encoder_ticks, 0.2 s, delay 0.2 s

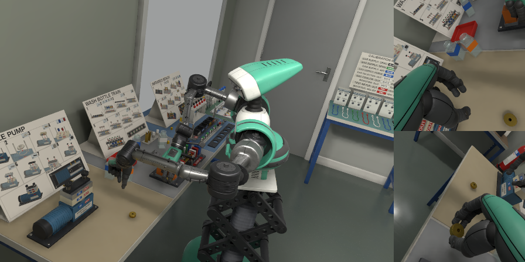R joints 109 15 -112 114 68 -36 38, 347 143 73, 1 0 -100, 27 96 1, 18, tips 15 31 124, 24 63 125, 6 64 125, -10 40 59, -21 40 53. L joints 108 78 -103 96 119 -60 -51, 501 332 137, 1 1 -100, -50 87 0, 25, tips 15 -27 125, 24 -66 126, 7 -66 126, -10 -40 66, -21 -39 59. Torso joints 226. Base. Camera 192 1348 882, 6 -91 -42, -98 -14 17
3288,2219,777,3346,2824,1639,2476,18,15,31,124,24,63,125,6,64,125,-10,40,59,-21,40,53,3280,2939,876,3146,3400,1366,1471,25,15,-27,125,24,-66,126,7,-66,126,-10,-40,66,-21,-39,59,226,0,0,2048

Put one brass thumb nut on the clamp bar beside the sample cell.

3355,2256,832,3384,2943,1600,2424,2,17,54,115,22,51,121,6,52,120,-11,41,56,-21,41,52,3280,2939,876,3146,3400,1366,1471,24,15,-27,125,24,-66,126,7,-66,126,-10,-40,66,-21,-40,59,226,0,0,2048
